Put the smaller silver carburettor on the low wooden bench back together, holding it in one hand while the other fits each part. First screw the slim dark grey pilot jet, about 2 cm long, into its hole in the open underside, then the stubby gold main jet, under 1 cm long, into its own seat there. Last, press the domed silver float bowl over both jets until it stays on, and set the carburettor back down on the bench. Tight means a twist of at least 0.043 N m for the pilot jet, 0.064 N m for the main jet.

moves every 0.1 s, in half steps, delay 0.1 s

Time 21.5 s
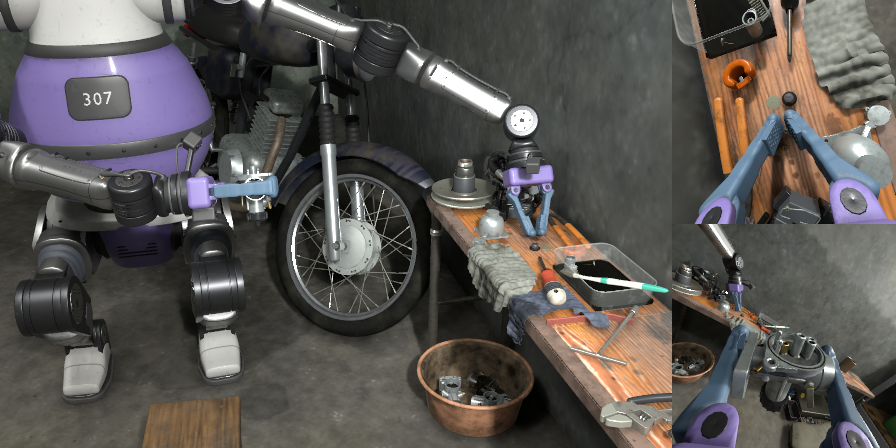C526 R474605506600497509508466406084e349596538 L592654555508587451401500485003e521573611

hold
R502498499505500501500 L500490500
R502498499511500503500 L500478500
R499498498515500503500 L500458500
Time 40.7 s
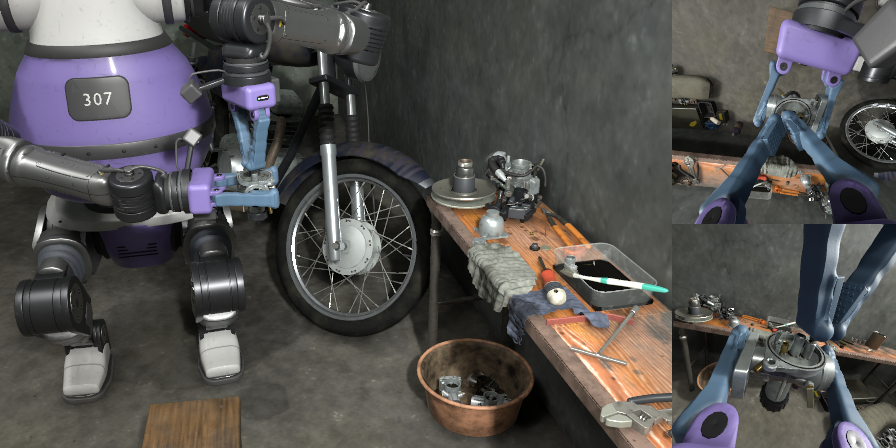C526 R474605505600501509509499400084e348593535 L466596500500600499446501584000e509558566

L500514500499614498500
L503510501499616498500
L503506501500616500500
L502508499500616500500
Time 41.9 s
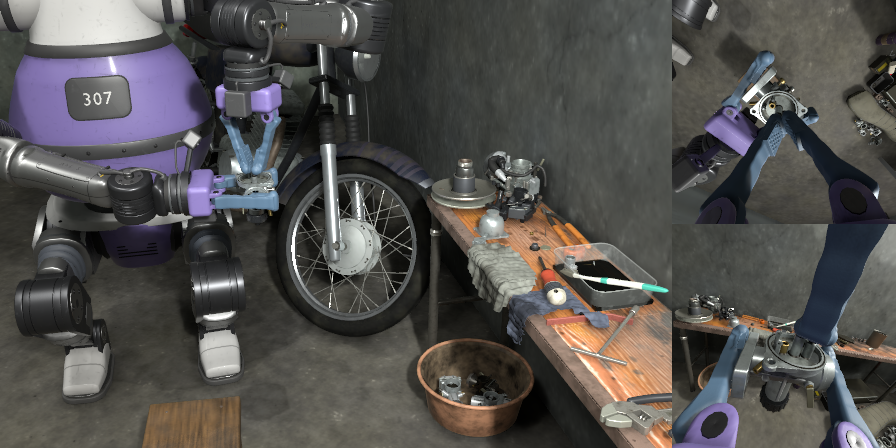C526 R474606505600500508508501400084e348593535 L466597500499600499590501457000e510554567

L500506500499616498500e504490502
L500506500499618498500
L500506500500618500500
L500508500500618500500
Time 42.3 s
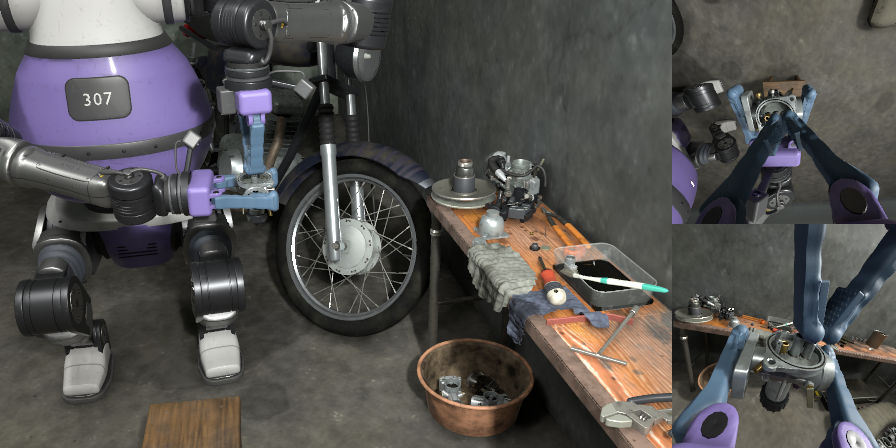C526 R474606505600500508508500400084e348594535 L466597500499600499523499403000e510552567

L500508500499616498500
L500508500499616498500
L500508500500618500500e499494498
L500506500500614500500e503488501
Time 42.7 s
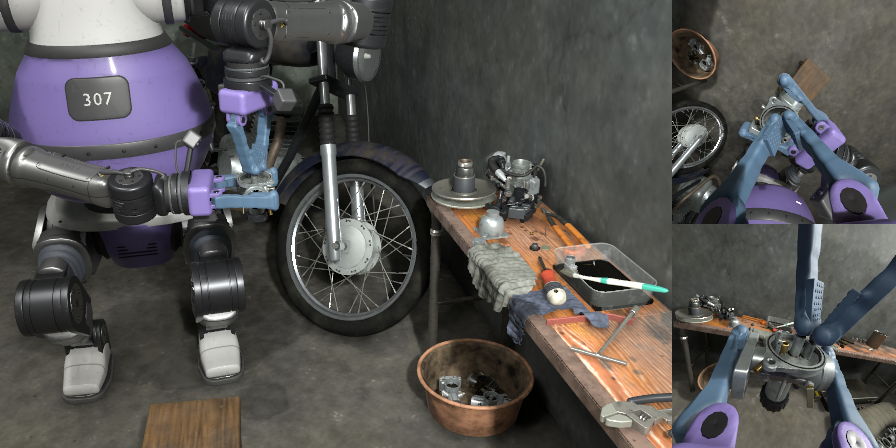C526 R474606505600500509509500400084e348594535 L467597500500600499438499421000e510552567

L498498501500594500500
L500488500500562500500
L498488501500492500500
L498496501500422500500
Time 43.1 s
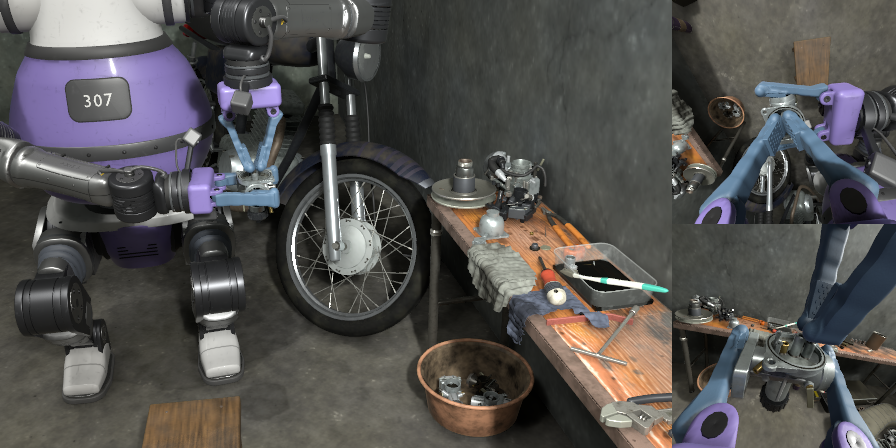C526 R474605505600500509509499400084e348594535 L467596500499600500402499479000e511550567

L500500500500394500500
L500500500500388500500
L500500500501388502500e501498502
L500500500501388502500
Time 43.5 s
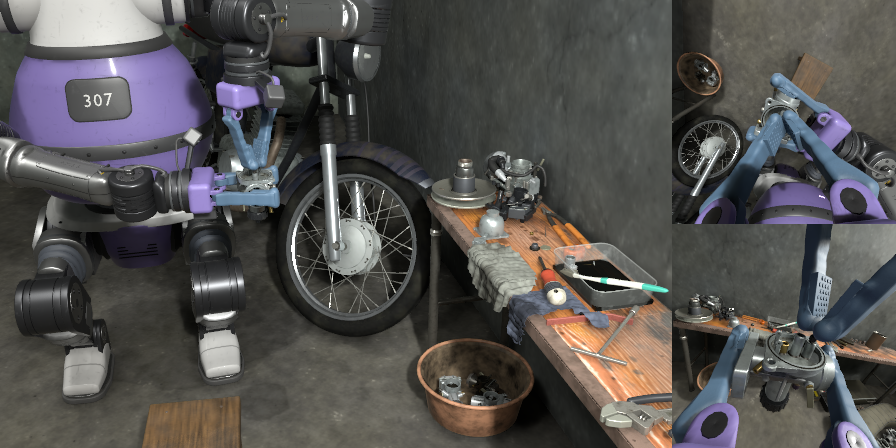C526 R474605505600500509509499400084e348594535 L466595500499600500440499420000e510551567

L500498500500388500500
L500500500500388500500
L500500500501388502500
L500500500501388502500
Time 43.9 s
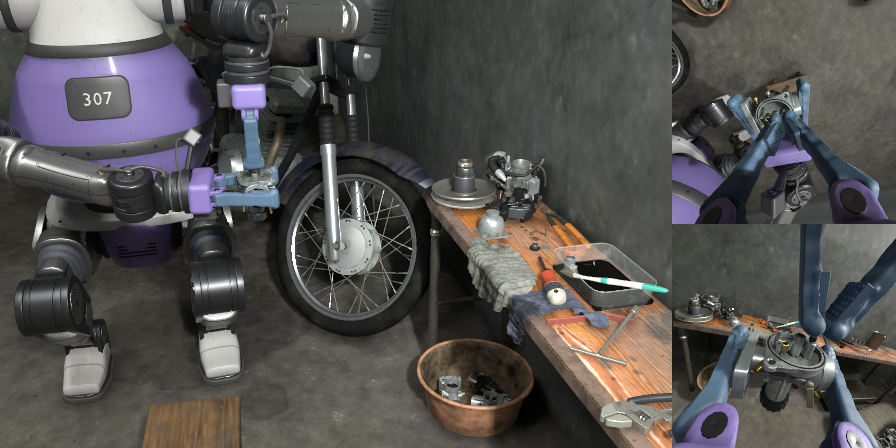C526 R474605505600501509509499400084e348593535 L466595500499600499510499401000e511551567

L500500500503388501500e499500498
L500500500503388501500
L500498500500388500500
L500500500500388500500
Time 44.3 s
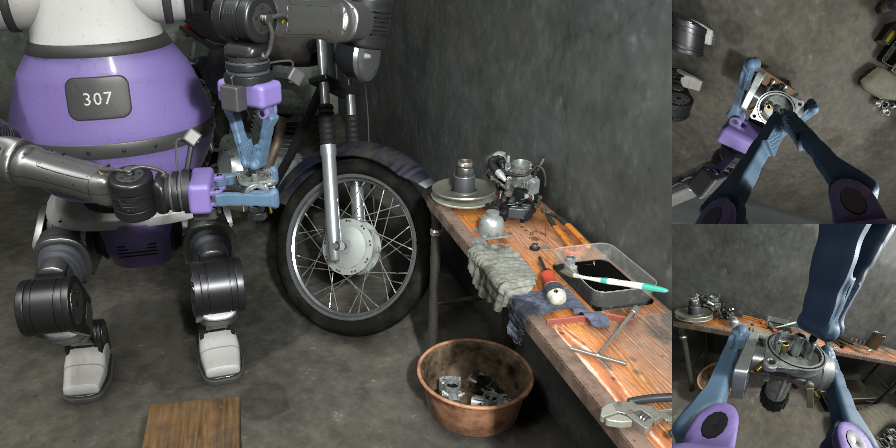C526 R474605505600501509509499400084e348593535 L467595500499600499588501452000e510552567

L500500500501386502500
L499500498501388502500e499500498
L500500500500388500500
L500500500500388500500
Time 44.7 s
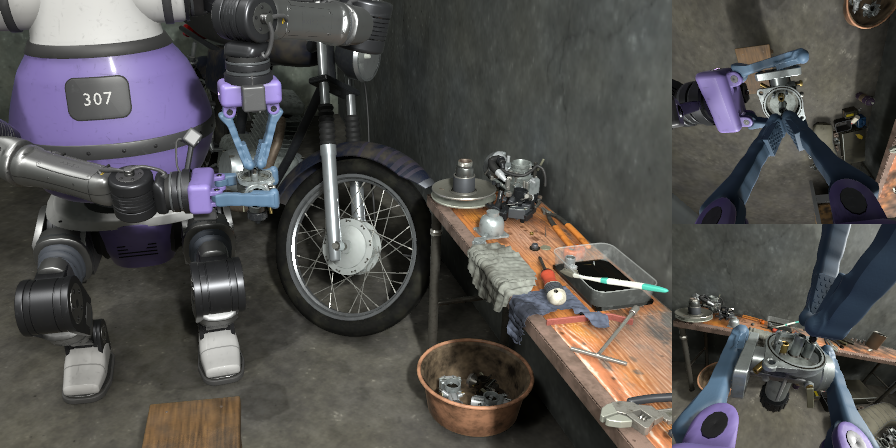C526 R474605505600501509509499400084e348593535 L466595500499600499593501536000e510554567

L498500501501388502500
L498500501501388502500
L500500500501388502500e500500500
L500500500501388502500
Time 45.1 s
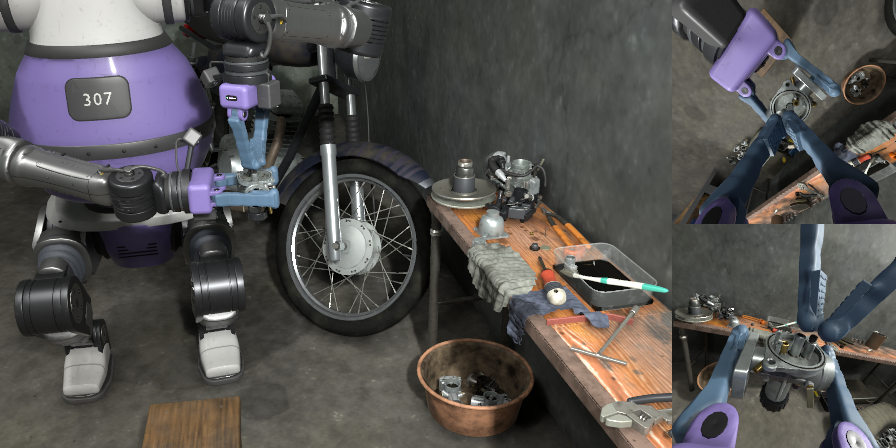C526 R474605505600501509509499400084e348593535 L466595500500600499533501594000e510556567

L500500500500386500500
L500504500502396499500
L500502500501436502500
L500500500501478502500
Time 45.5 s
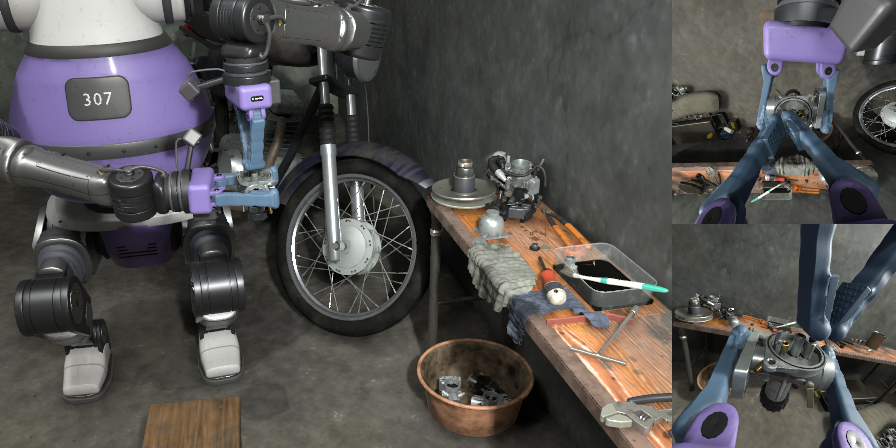C526 R474605505600501509509499400084e348593535 L466596500500600499452501588000e509557566

L501500502500496500500
hold
L500500500
L500502500500510500500
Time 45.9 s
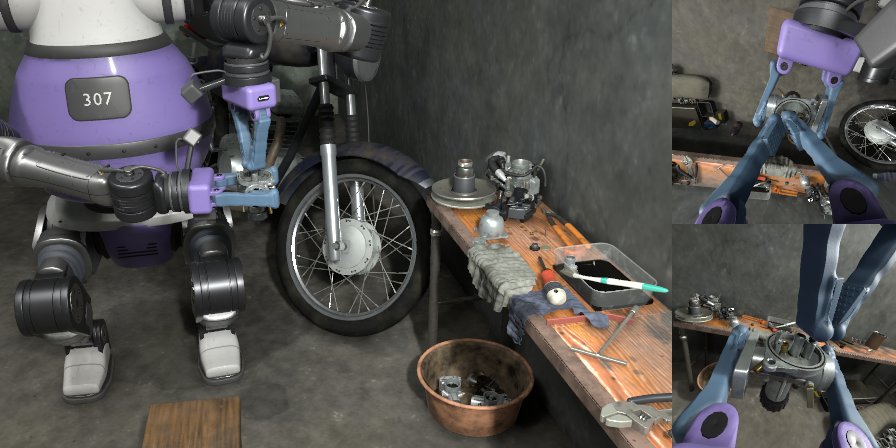C526 R474605505600501509509499400084e348593535 L466596500500600499443500583000e509557566

L500510500500550500500
L500518500499594498500
L500514500499612498500e504492502
L501508502499616498500e503490501
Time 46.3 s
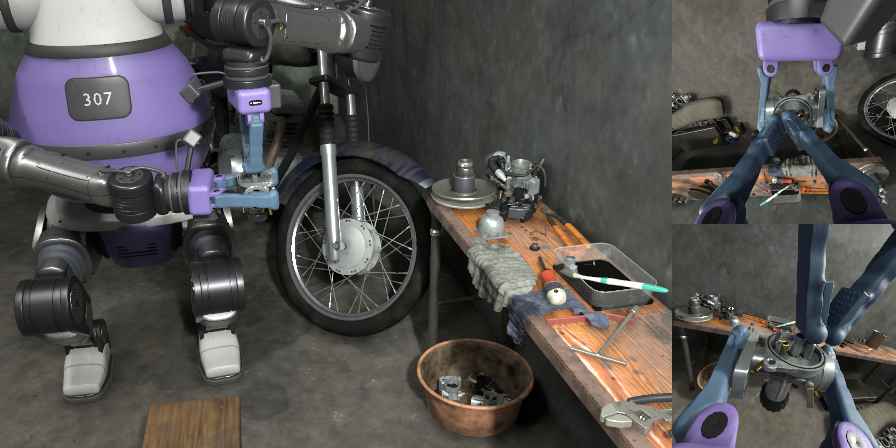C526 R474606505600501509509500400084e348593535 L466597500500600499478501598000e509557567

L503508501499618498500e504492502
L502508499499618498500
L502508499499616498500
L502508499500616500500
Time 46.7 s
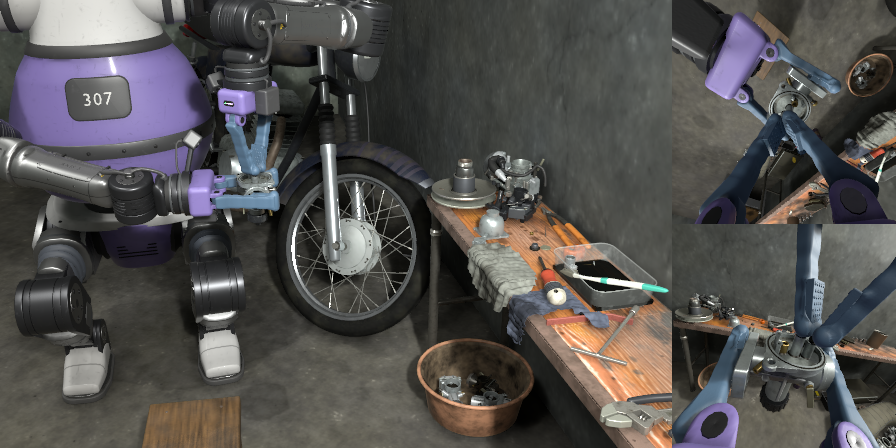C526 R474606505600501509509500400084e348593535 L466597500499600498562502578000e510555567

L502508499499618498500
L502508499499618498500e504490502
L500508500499616498500
L502508499499616498500
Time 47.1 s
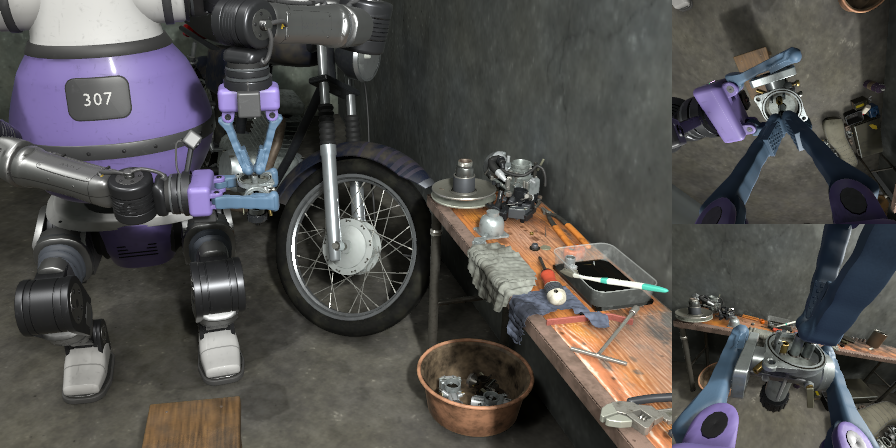C526 R474606505600501509509500400084e348593535 L466597500499600499600501500000e510554567

L502508499499618498500
L502508499499618498500
L500508500499616498500e499496498
L500508500499616498500e499494498
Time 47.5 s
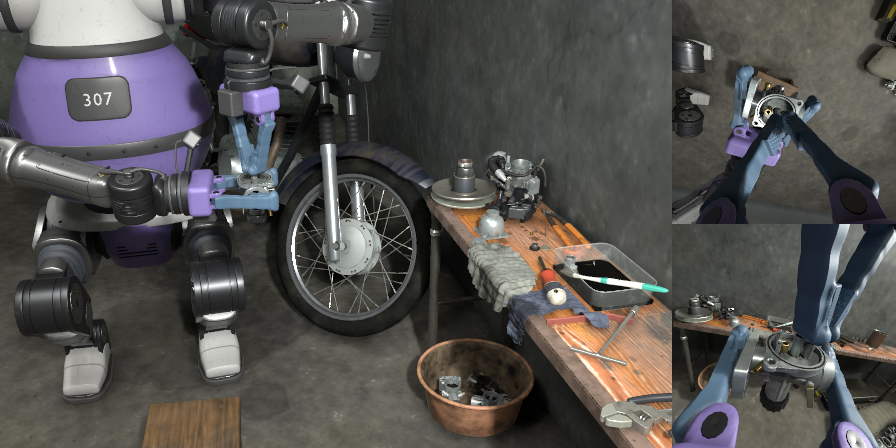C526 R474606505600501508508501400084e348593535 L466597500499600499562500422000e510553567

L500508500500618500500e499496498
L500508500500618500500e499498498
L500508500499618498500e499498498
L500506500499616498500e499498498
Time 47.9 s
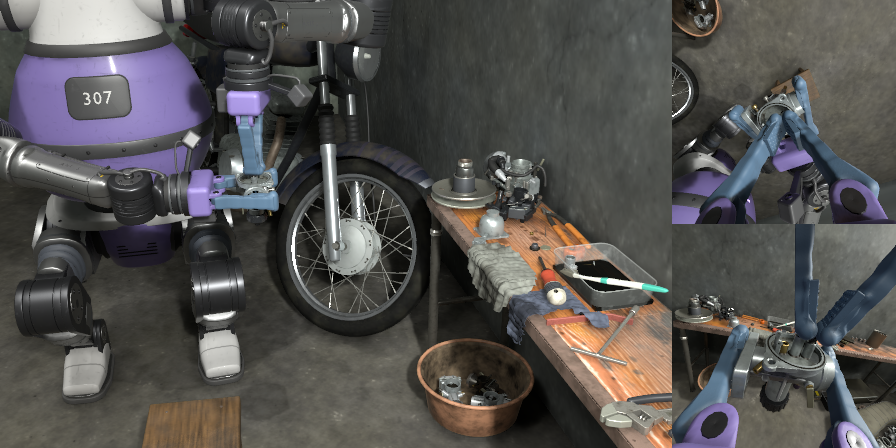C526 R474606505600500508508501400084e348593536 L466597500499600500478500402000e510551567

L500508500500616500500
L500506500500614500500
L500496500499596498500
L498488501499562498500e502484499
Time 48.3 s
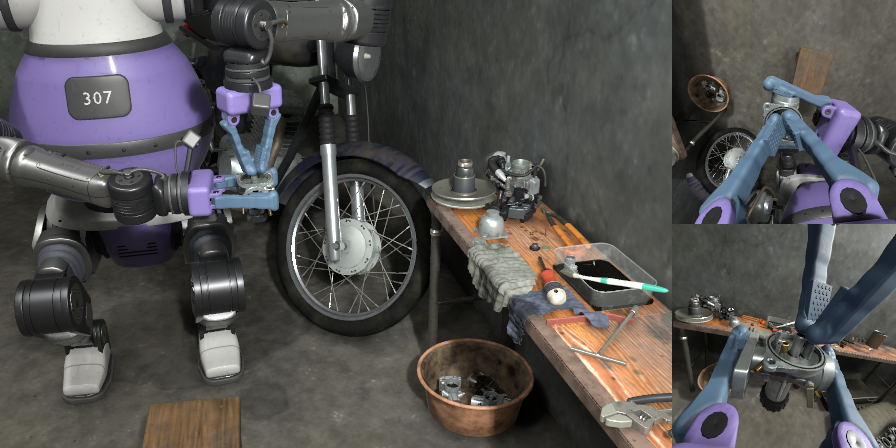C526 R474606505600500508508500400084e348593536 L466597500499600500411499455000e510551567

L498490501500490500500
L500494500501422502500
L500498500501394502500
L500500500500388500500
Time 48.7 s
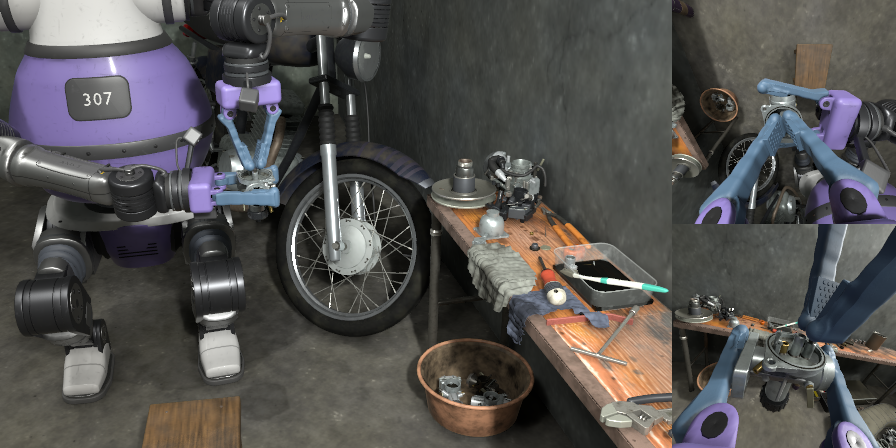C526 R474605505600500509509499400084e348593535 L466595500499600500412499453000e511549567

L500500500500388500500
L500500500501388502500e500500500
L500500500501388502500
L500498500500388500500
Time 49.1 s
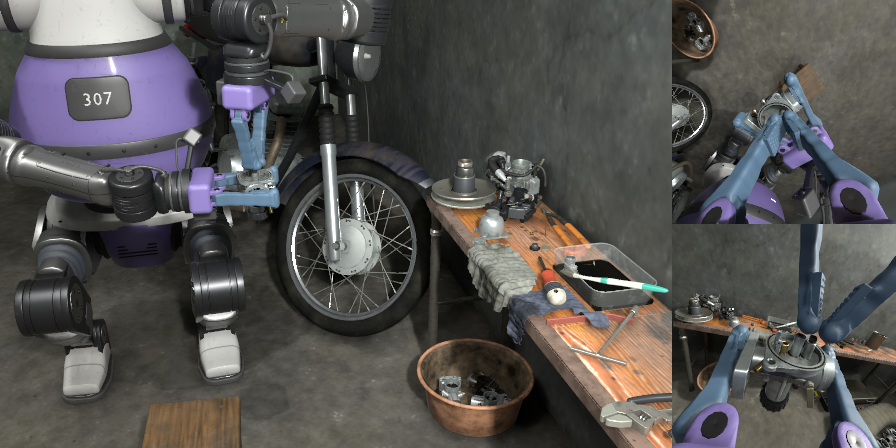C526 R474605505600501509509499400084e348593535 L466595500499600500478499402000e511550567

L500500500502388499500
L500500500501388502500e500500500
L500500500501386502500
L500500500500388500500
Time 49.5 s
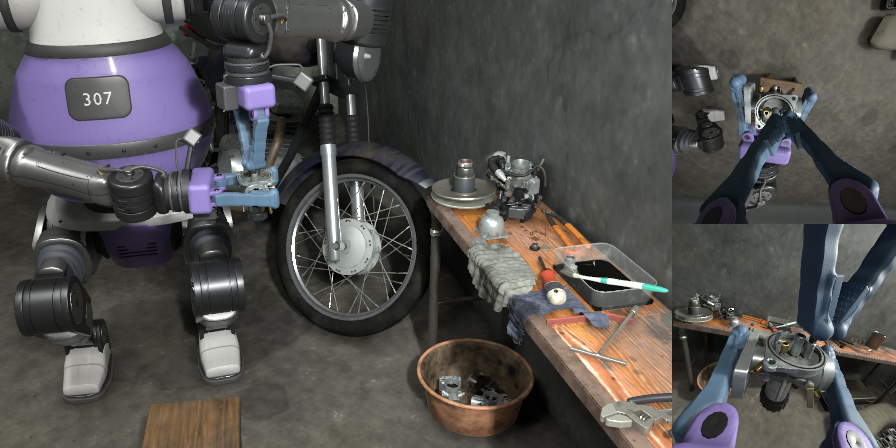C526 R474605505600501509509499400084e348593535 L466595500499600499551500414000e511551567

L500500500500388500500
L500500500501388502500
L500500500501388502500e499500498
L500500500503388501500
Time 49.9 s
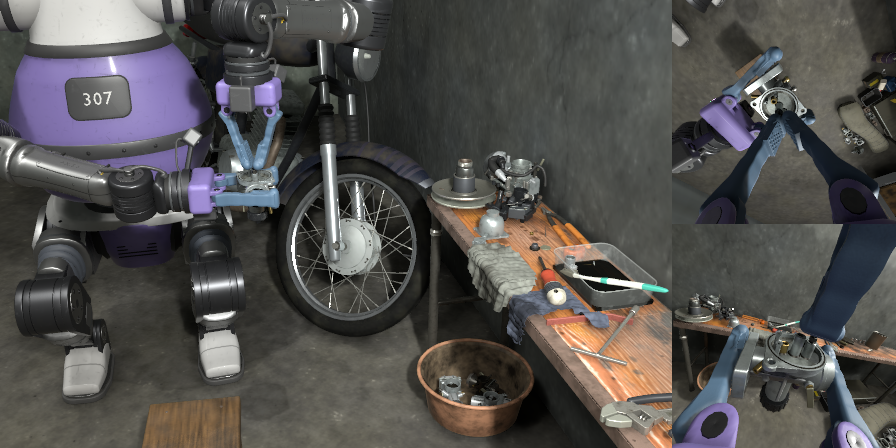C526 R474605505600501509509499400084e348593535 L466595500499600499600501493000e510553567

L500498500501386502500
L500500500500386500500
L500502500500388500500
L498500501501390502500e500500500
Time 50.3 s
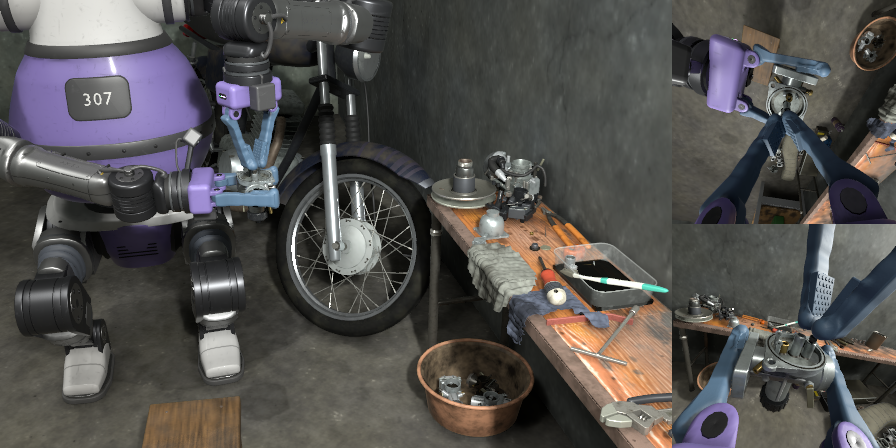C526 R474605505600501509509499400084e348593535 L467595500499600499577501564000e510554567

L498498501501388502500
L500498500501388502500
L500502500501388502500
L500504500500394500500
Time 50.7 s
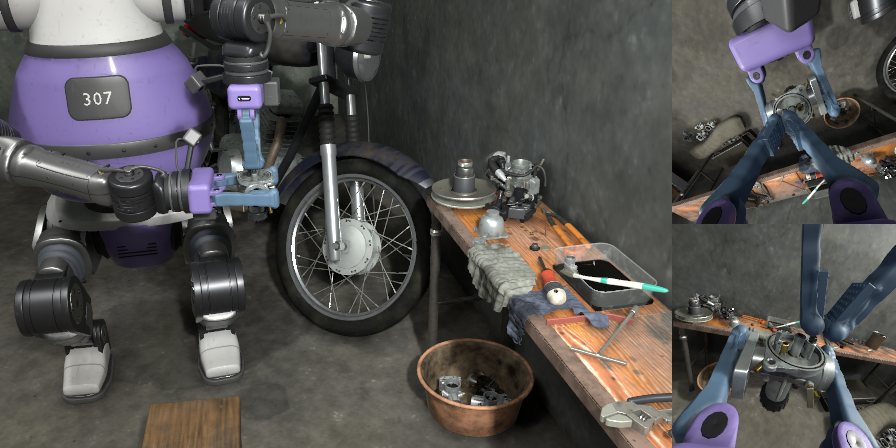C526 R474605505600501509509499400084e348593535 L466595500499600499491501600000e510555567

L500502500500436500500
L500500500500478500500
hold
hold
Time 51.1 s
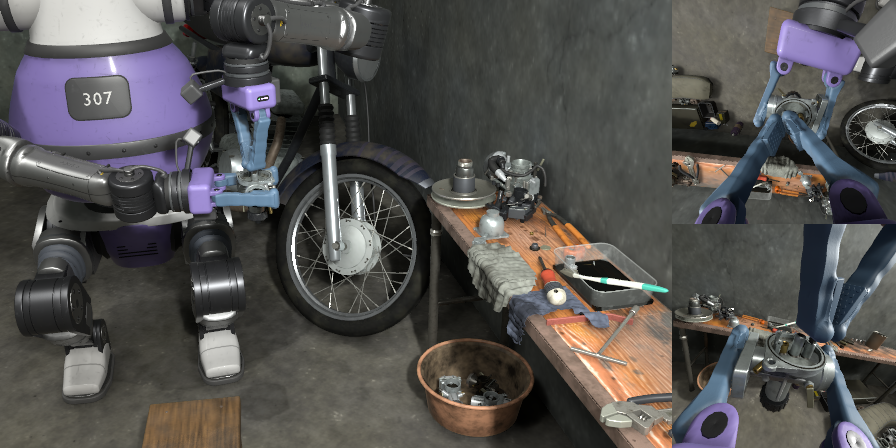C526 R474605505600501509509499400084e348593535 L466596500500600499444501583000e509556566

L500516500500550500500e504494502
L500528500500600500500
L501522502499616498500
L503514501499618498500
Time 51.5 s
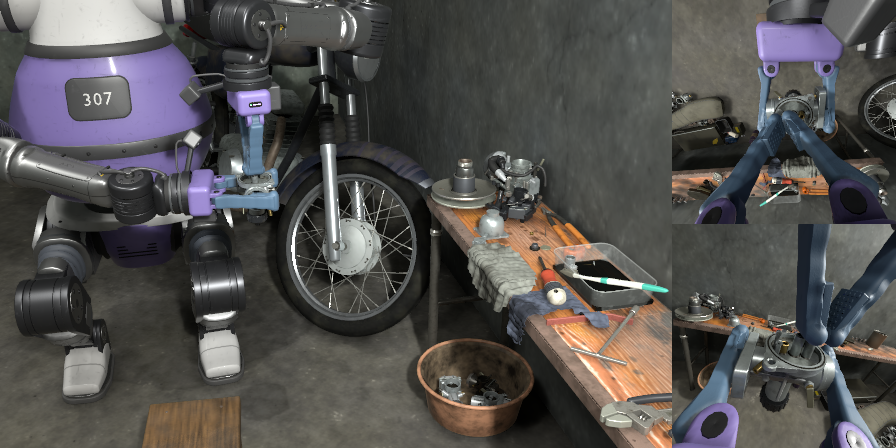C526 R474607505600501509509500400084e348593535 L466598500499600499478501597000e510556567

L503512501501618497500
L503512501501618497500e504492502
L503512501499618498500
L503512501499616498500
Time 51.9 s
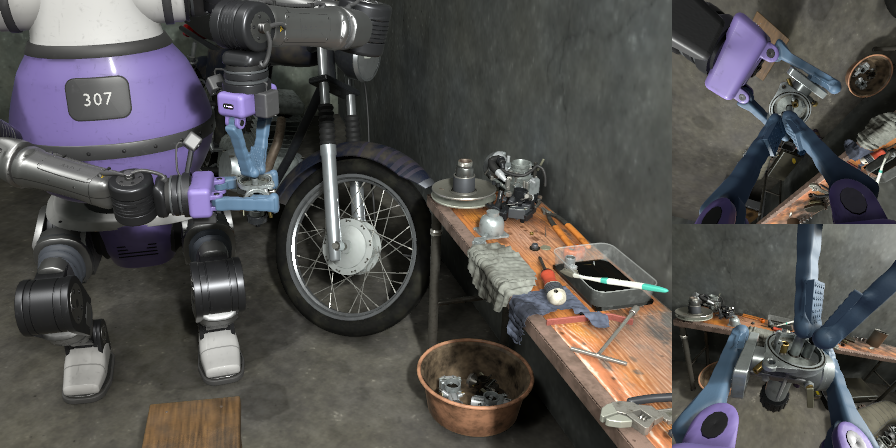C526 R474607505600501508508500400084e348594535 L466598500499600499562501578000e510554567

L504512500499616498500
L504512500499618498500
L504512500499618498500e500496500
L502512499499618498500e500494500
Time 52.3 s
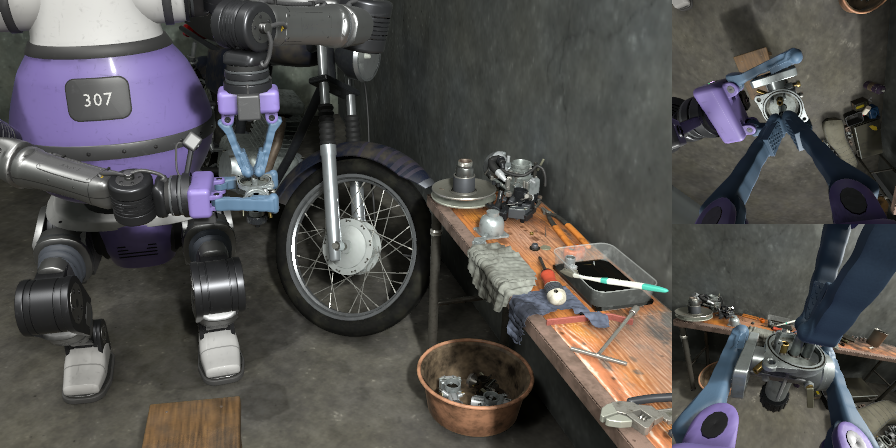C526 R474607504600501508508501400084e348594535 L466598500499600499600501500000e510554567

L503512501499618498500e500496500
L503512501499618498500e504494502
L503512501499616498500
L503510501499616498500
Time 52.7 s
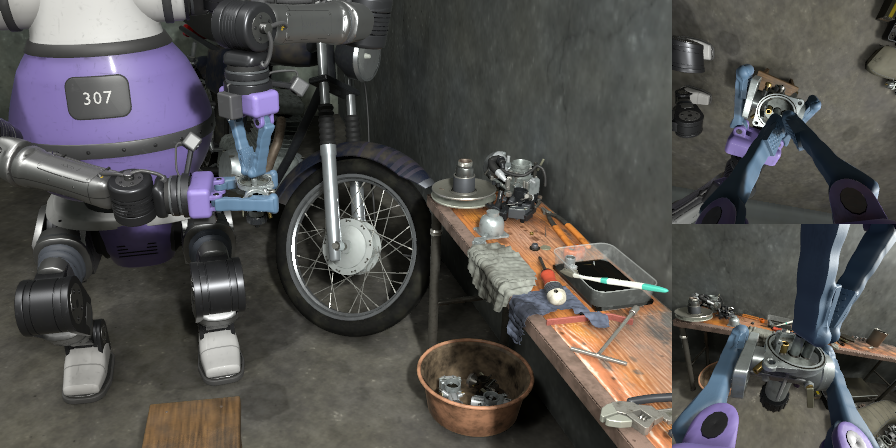C526 R474607505600501508508501400084e348594536 L466598500499600499562500422000e511552567

L502510499499618498500
L502512499499618498500
L502512499499618498500
L503512501499618498500e500496500
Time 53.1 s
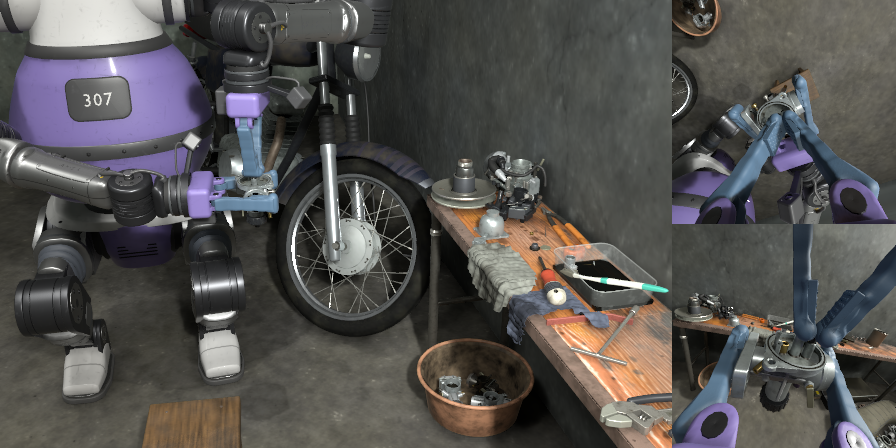C526 R474607504600501508508501400084e348594535 L466598500499600499478499402000e511551567

L504512500499618498500e500494500
L504508500499614498500e500496500
L504496500499594498500e504490502
L503482501499570498500
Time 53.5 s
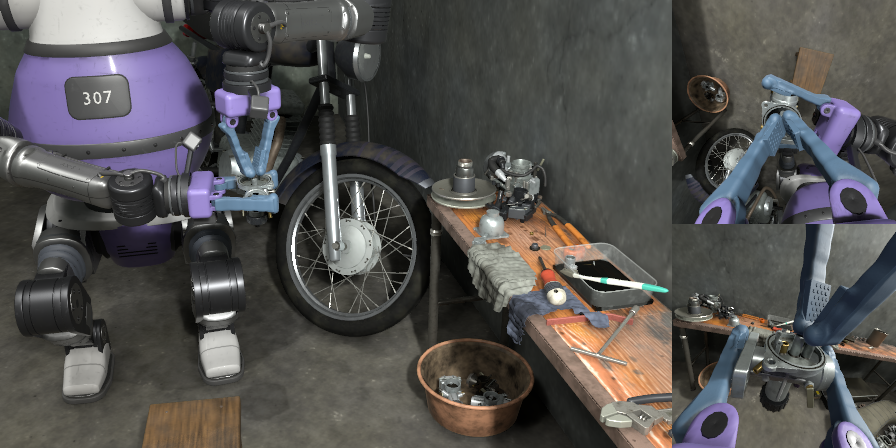C526 R474607504600501508508501400084e348593536 L466598500499600500410499455000e511550567

L502484499500538500500
L500492500500514500500
hold
L500500500
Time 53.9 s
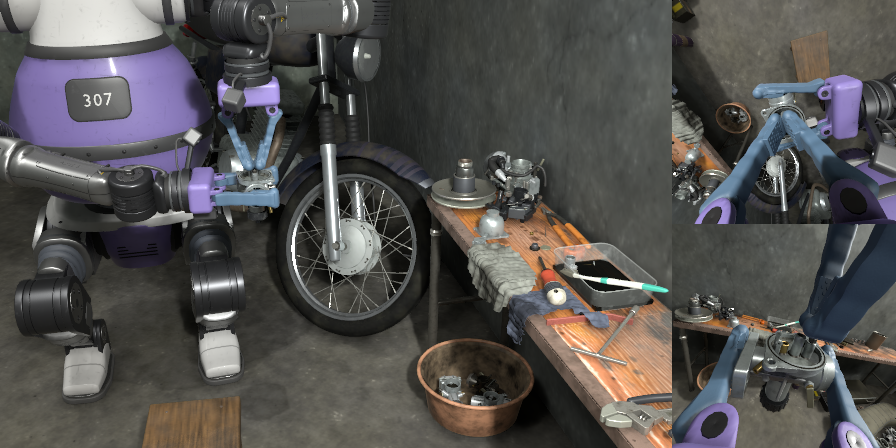C526 R474605505600501509509499400084e348593535 L466596500500600500401500487000e511548567

L500500500500498500512
L500500500500494500500
L501500497500488500500
L502500496500478500500
